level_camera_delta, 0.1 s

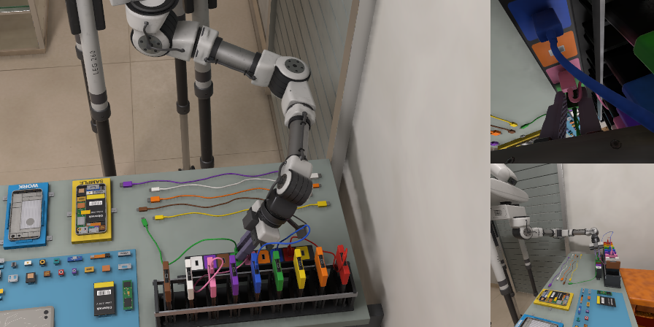R 29 1528 998, -52 83 -22, 12 -18 -98, 15. Base. Camera 1624, 2 77 64, 100 -3 0

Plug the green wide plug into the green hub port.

R500498501501500500485 B500500500
